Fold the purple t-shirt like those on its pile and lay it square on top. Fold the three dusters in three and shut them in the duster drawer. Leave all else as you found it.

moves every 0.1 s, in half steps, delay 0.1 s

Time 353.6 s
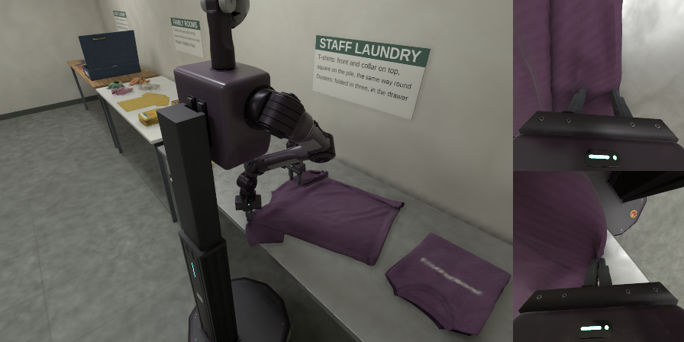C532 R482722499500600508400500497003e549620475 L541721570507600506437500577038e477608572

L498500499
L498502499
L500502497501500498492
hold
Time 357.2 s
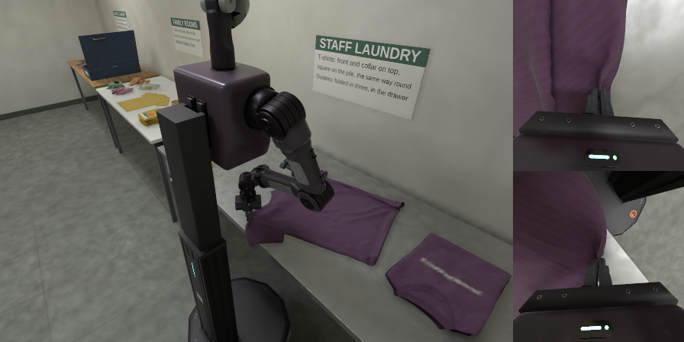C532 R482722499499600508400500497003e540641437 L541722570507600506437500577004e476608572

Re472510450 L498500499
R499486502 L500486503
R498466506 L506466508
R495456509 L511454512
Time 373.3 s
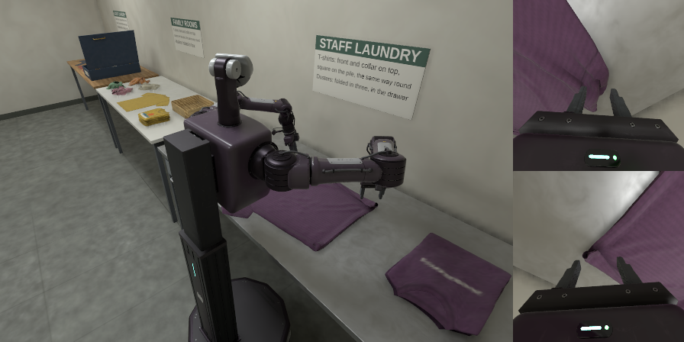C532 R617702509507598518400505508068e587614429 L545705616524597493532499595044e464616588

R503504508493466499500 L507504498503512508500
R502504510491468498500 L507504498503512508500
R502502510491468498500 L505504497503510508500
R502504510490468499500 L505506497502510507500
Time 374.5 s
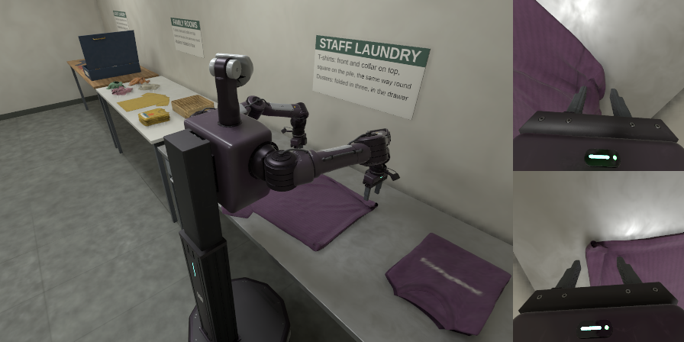C532 R621707515500600501420500440068e583612455 L551711616506600496554500584044e489620573

R498554496 L491544495
R497536497 L493528496
hold
hold
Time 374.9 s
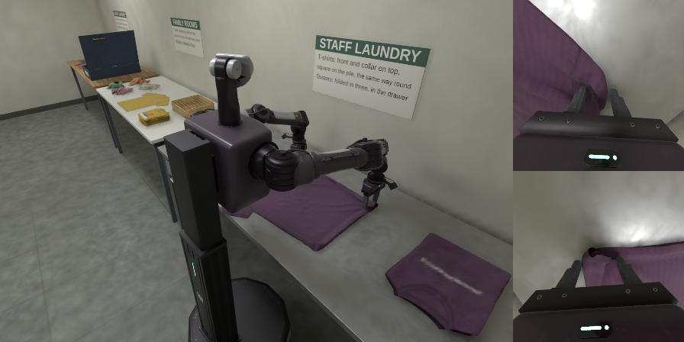C532 R621718515500600500420500439068e582619457 L551720617505600496554501584044e493627569

R497498497
L492498493
hold
hold
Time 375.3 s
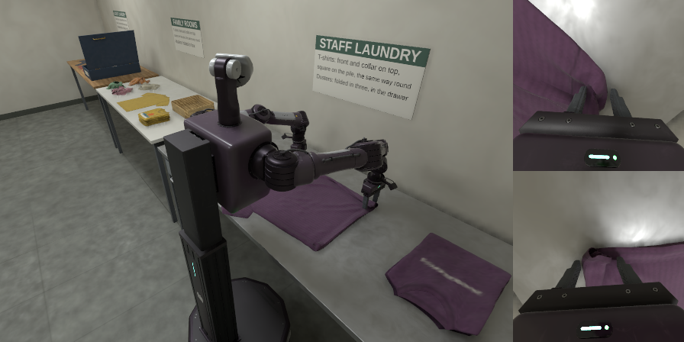C532 R621718515500600501420501439068e582619457 L551720617506600496554500584044e493627569

hold
R495498496
hold
hold
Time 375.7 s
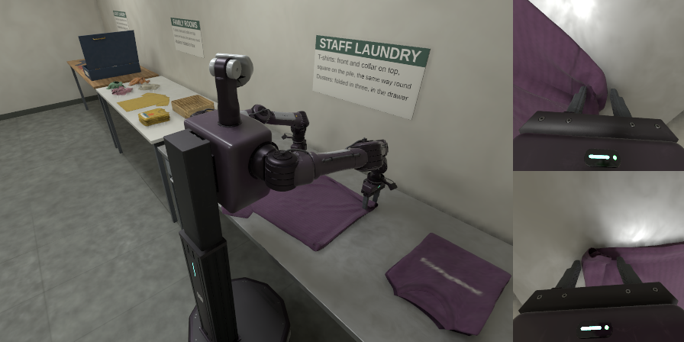C532 R621718515500600501420500439068e582619457 L551720616506600496554501584044e493627569

hold
hold
L492500493
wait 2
L494498495
L494500495
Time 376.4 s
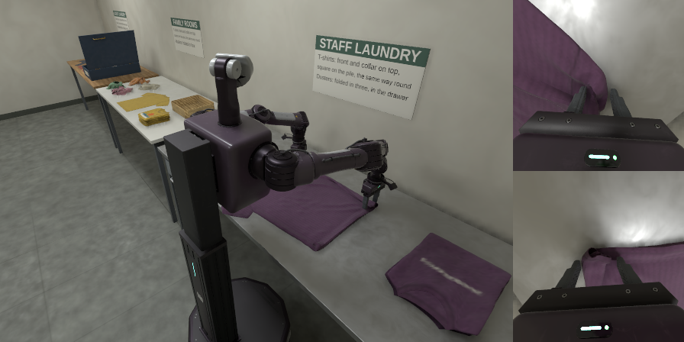C532 R621718515500600501420500439068e582619457 L551720616506600496554501584044e493628569

hold
hold
L492498493501500498491
hold
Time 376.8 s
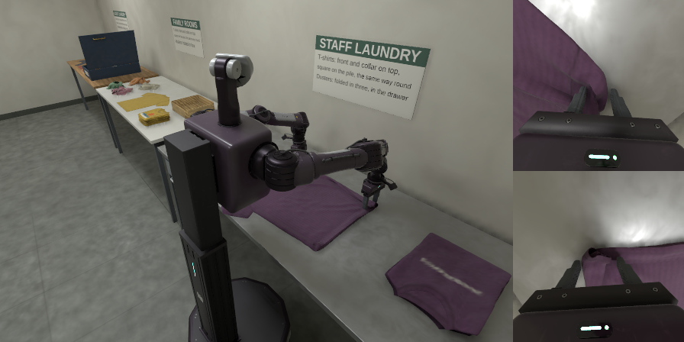C532 R621718515500600501420500439068e582619457 L551721616505600496554501584044e493628568

hold
hold
L494498495
hold
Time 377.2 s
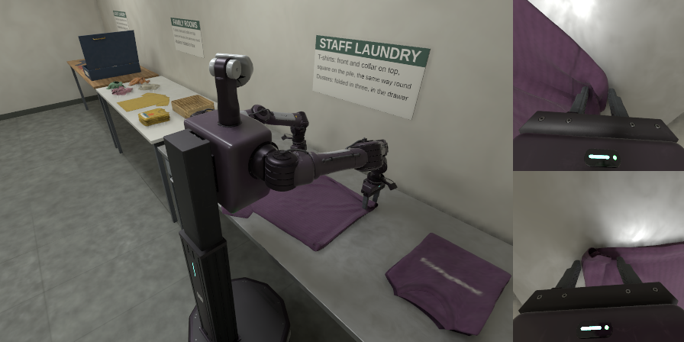C532 R621718515500600501420500439068e582619457 L551721616506600496554500584035e492628569

L492500493500500500490
hold
L492500493
hold
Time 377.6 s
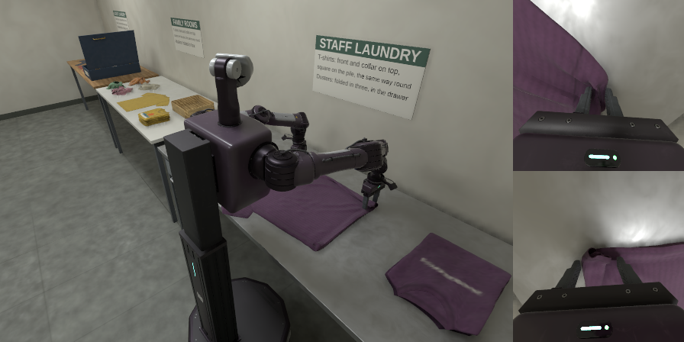C532 R621718515500600501420500439068e582619457 L551721616506600496554500584025e493628568

L494500495500500500492
L494500495
L492500493
hold
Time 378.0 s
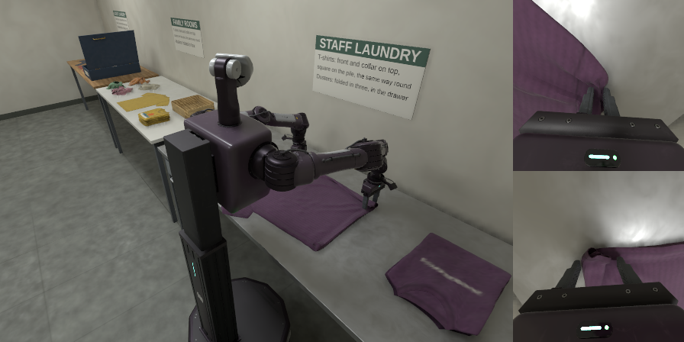C532 R621718515500600501420501440068e582619457 L551722616506600496554500584017e493629568

L492500493500500500491
L492502493
hold
hold
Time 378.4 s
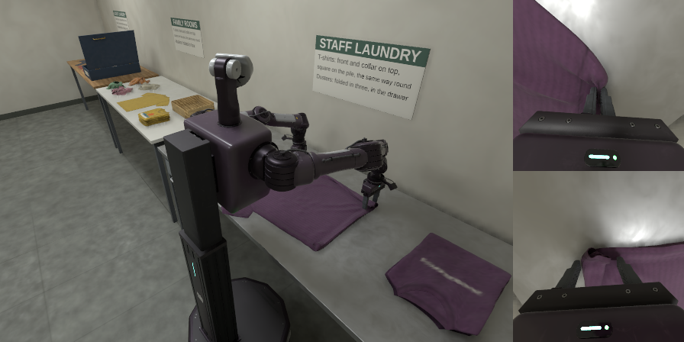C532 R621718515500600501420501439068e582619457 L551722616506600496554500584007e494629567

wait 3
L492500493
hold
L494500495500500500495
hold
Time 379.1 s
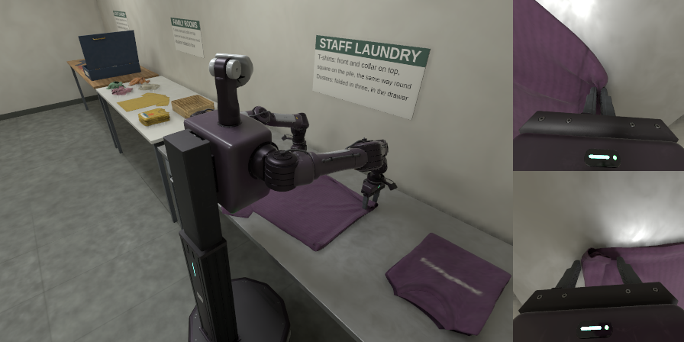C532 R621718515500600501420500439068e582619457 L551722616506600496554500584007e493629568

L492502493
hold
hold
hold
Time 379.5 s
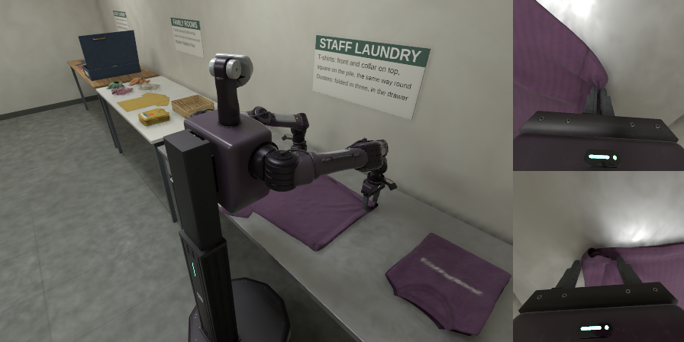C532 R621718515500600501420501440068e582619457 L552722616506600496554500584005e494629567

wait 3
R496498499498500499483
hold
R497498497500500500500
L492500493
hold
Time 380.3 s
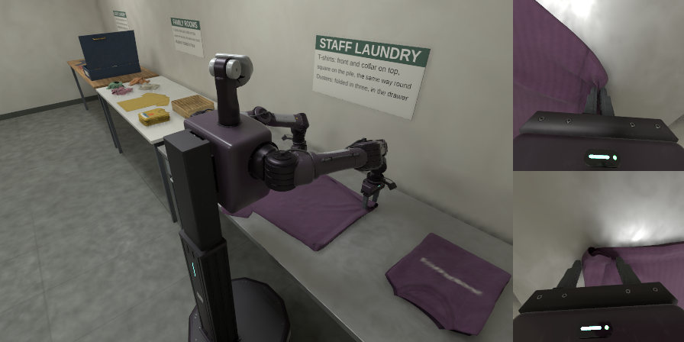C532 R621718515500600500420500440052e582619457 L552722616506600496554500584005e494629567

hold
R497498497500500500490
R497498497500500500490
R497498497500500500493
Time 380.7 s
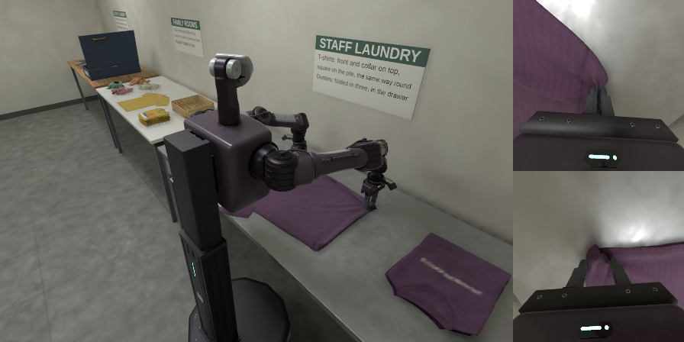C532 R621718515500600500420500439041e582619457 L552722616506600496554500584005e494629567

hold
hold
R497498500
R497498500500500500490
R497498497500500500490
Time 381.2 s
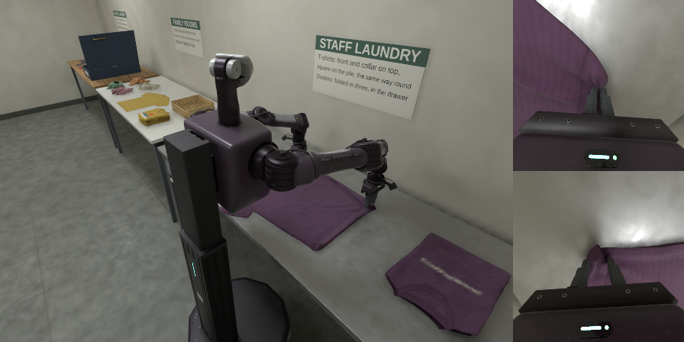C532 R621718515500600500420500440034e582619457 L552722616506600496554500584005e494629567

R497498497500500500493
R497498497
hold
hold
R497498497500500500492
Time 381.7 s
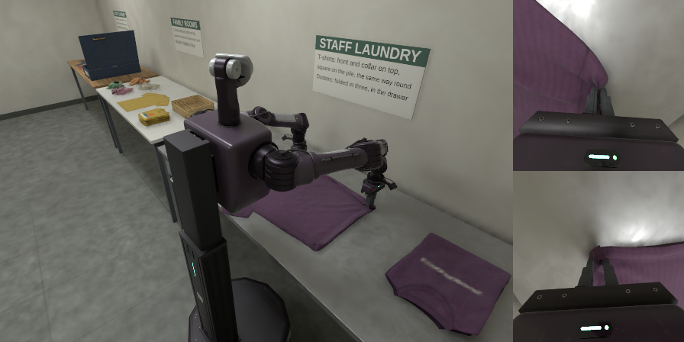C532 R621718515500600500420500439017e582619457 L552722616506600496554500584005e494629567

R497498497500500500492
R497498497500500500495
hold
hold
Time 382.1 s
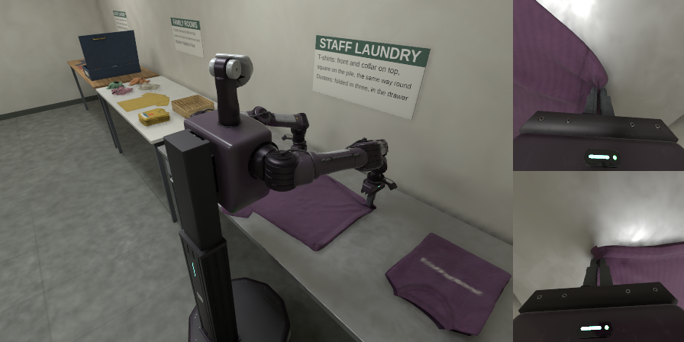C532 R621718515500600500420500439004e582619457 L552722616506600496554500584005e494629567

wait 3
R497496497501500498500 L485496493504498495500e471484533
R497492497504500495500 L485484490507498492500e441466560
R494488498504500493500 L487470491508500491500
R494486495504500493500 L489462491509502489500
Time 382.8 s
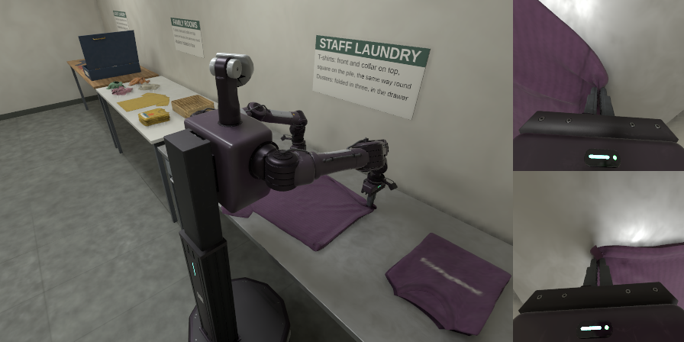C532 R621717515501600502420502439004e583618455 L551720616509600499553497585005e486625575

R497486495505500494500 L489458488510500488500
R497488492505500494500e504490483 L483458480510500488500
R494488492505500494500e504488483 L478456476510500488500
R492486493507500492500 L476454476510500488500
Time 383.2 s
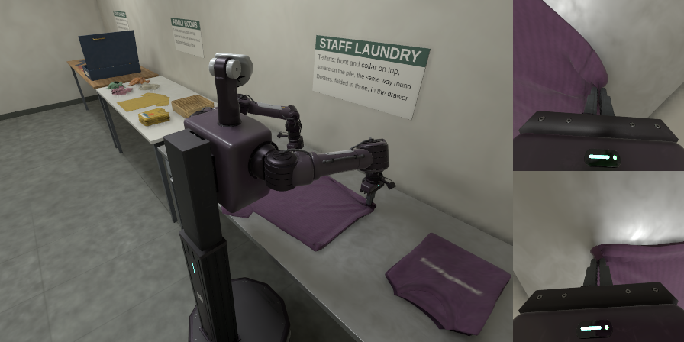C532 R620715514506600505421508439004e585615449 L548712614517598506553486584005e469618586

R491486492507500492500 L473458474509500487500
R491490489505500494500 L466470466508500488500
R492490491505500494500 L463474463509500489500
R492492491505500494500 L462476462509502489500
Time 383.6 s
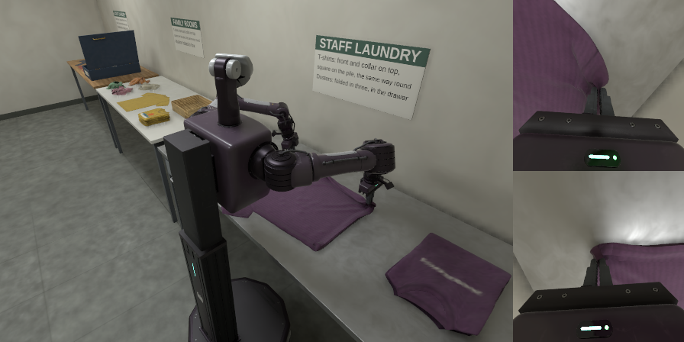C532 R619713513511599509421514440004e586613443 L542704608526596513551475582005e453614591

R491494489505500494500 L462482462510502488500
R488496490505500494500 L459492462510500488500
R489498488507500492500 L456500459509500489500
R489498488507498492500 L456504459509500489500e449504495
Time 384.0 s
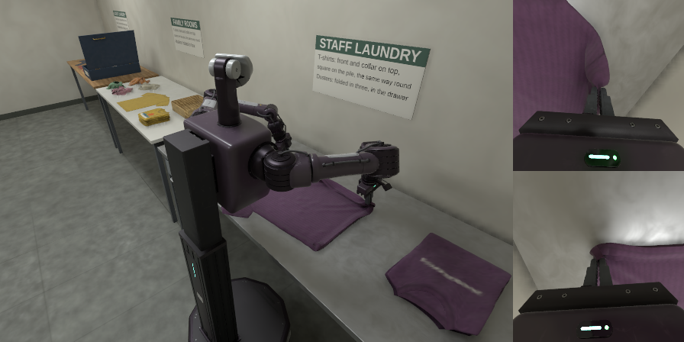C532 R617711511516598512422520441004e587612437 L533700600535592520548464580005e438614592

R489500488505498494500 L459508462510500488500e450504494
R491504489505500494500 L465516467510500488500
R491506489505500494500 L469524468510500488500
R489506491508500494500 L469528468510500488500
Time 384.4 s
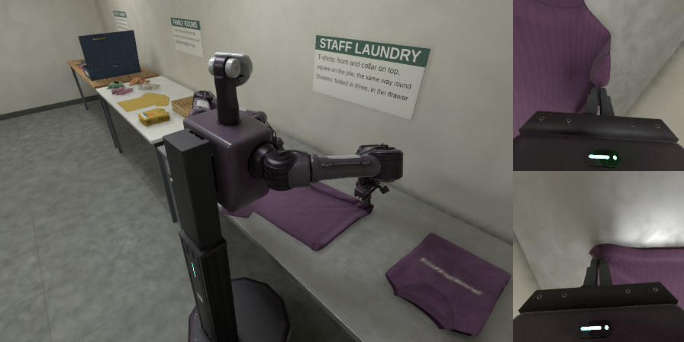C532 R615712509521596517424527441004e587612431 L525702592542587527545454577005e426616591

R491506489507500492500 L471526472510500488500
R491508489505500494500 L477528478510500488500
R492508491505500494500 L480530480510502488500
R491508492505500494500 L482532482509502487500
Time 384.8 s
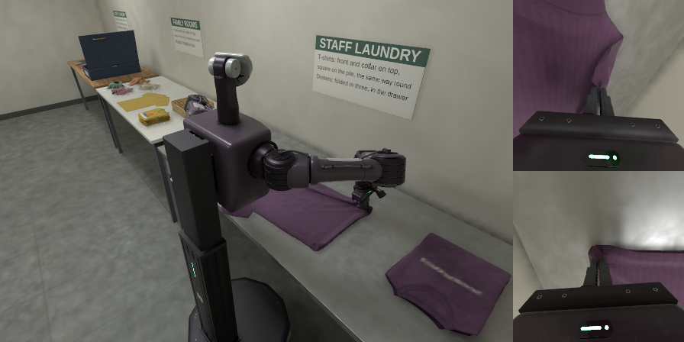C532 R613713507526594521425533442004e587613426 L519709587550580533540445573005e418620589

R492506493504500495500 L485526487508500488500
hold
R498500499501500498500 L497500497
hold
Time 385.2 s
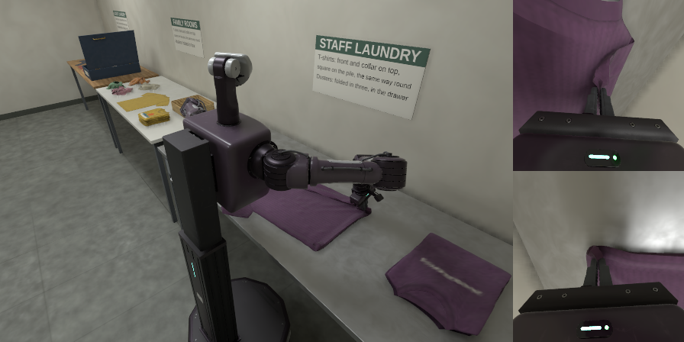C532 R612715506529593523426537443004e587614424 L516714584555575537536439570005e414623587

hold
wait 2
R501498498
L501498498
hold
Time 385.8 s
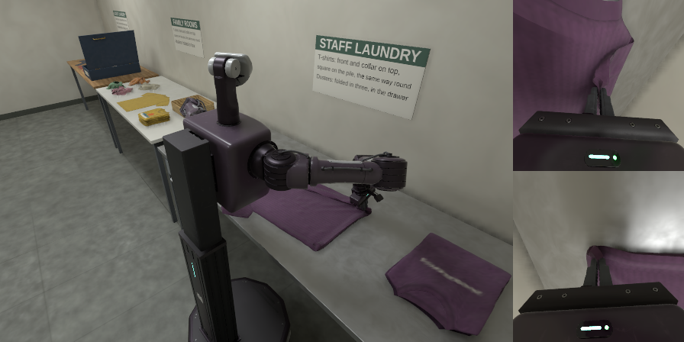C532 R612715506529593524427538443004e587614424 L516714584555575537536439570005e414622587

L498498499
hold
hold
hold
hold
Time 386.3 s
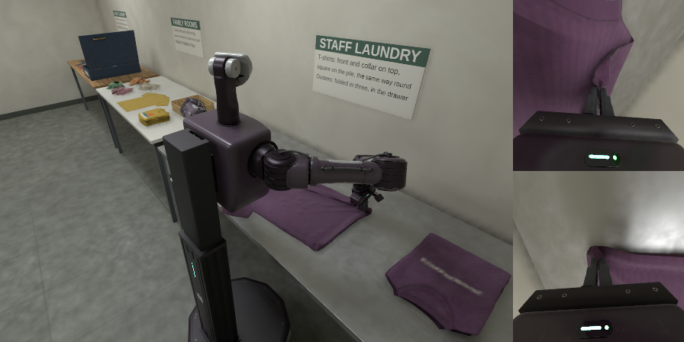C532 R612715506529593524427538443004e587614424 L516714584555575537536439570005e414622587

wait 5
R498498496500500500540 L498498499502500501526
R497498495500500500540
R494498495500500500540
R494494495500500500540 L497496497501500498526
R492474491500500500540 L486480488
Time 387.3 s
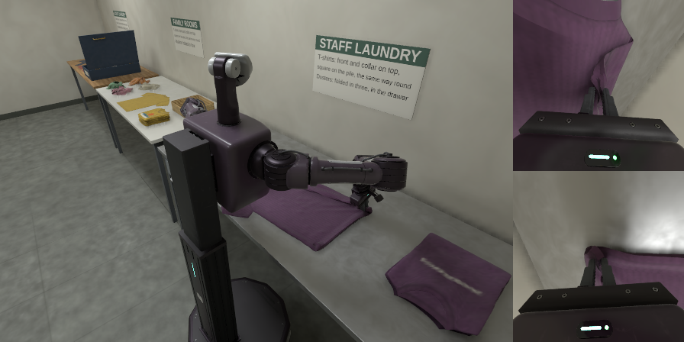C532 R611715505529593523427537443019e586614423 L516714584555575537537439570021e414622587

R489452488500500500528 L473464479
R485442487 L467456477
R482446484500502500511 L470460477499500502516
R476466479498506506500 L476476479491500511500
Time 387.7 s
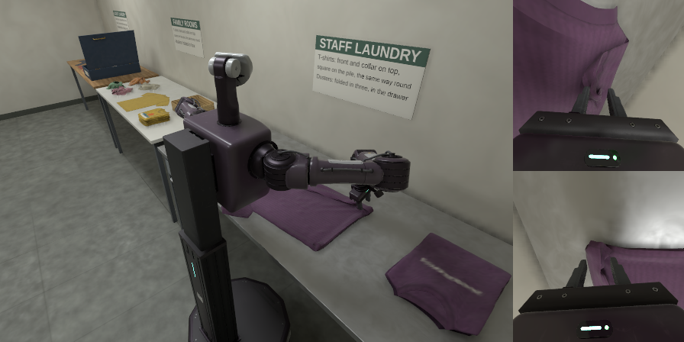C532 R609705503529593524427538443046e586610417 L510706580555575537537438570040e405620584

R471488472492512512500 L479492482485500521500
R465498470490514515500 L479498482482502527500
R464496469491514516500e498490499 L477498483484502528500
R462494467491512516500 L475498483484500528500e553486522
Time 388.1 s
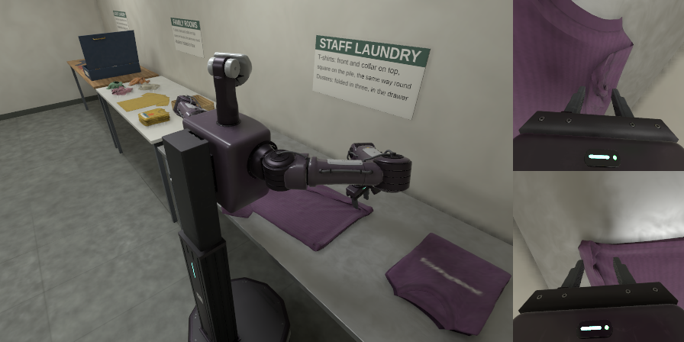C532 R602702498523596517419528449055e585609416 L506704576543586528546452575049e410618586

R462494465491514513500 L474498481482500527500
R461496466491514513500 L474496481482500527500
R462496467490514515500 L474496481481500528500
R462496467491512516500 L477496480482500530500
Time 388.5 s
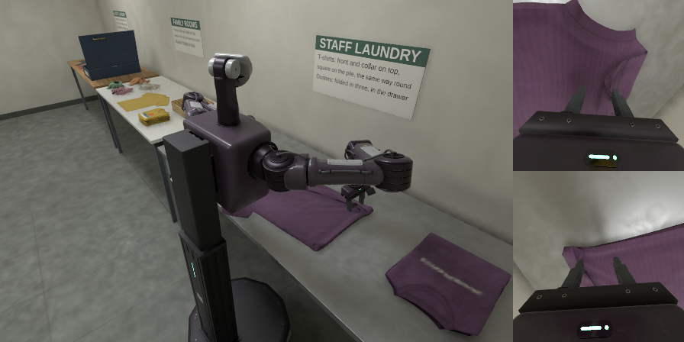C532 R595701491515598510412517455055e585608415 L501704573528594518553470579049e417616589

R464496469493512515500 L477496480484500528500
R462494467491514513500e499494502 L477494480482502527500
R464494469491514513500e499488502 L477494480483502525500e539482510
R477496483495508509500e500492503 L485496487490500515500e531486503
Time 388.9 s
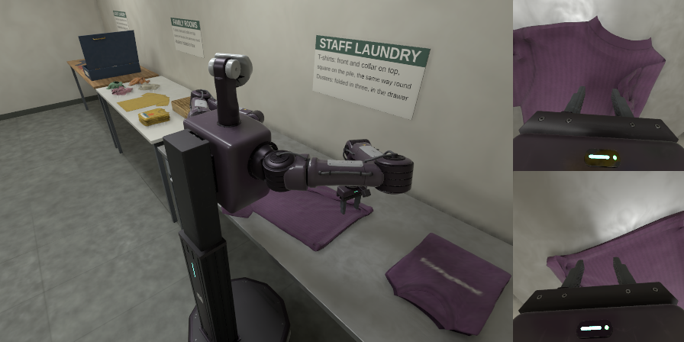C532 R587700485504600502407505464055e584608413 L496703569507600505558492581049e425614591

R492498493 Le511492502
hold
R498498499
L498498499
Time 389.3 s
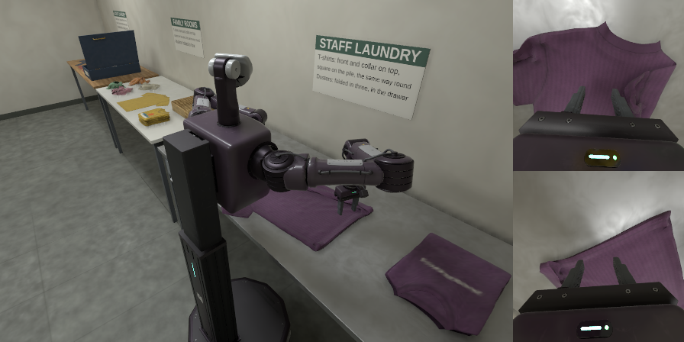C532 R584700483500600500406500467055e584607413 L494703567500600500558500582049e429611591

R498494499e500492506 L498492499e504494501
R498482499e500482506 L498482499e504484501
R498470499e502472504 L498470499e504472501
R498460499e502462504 L498460499e504462501
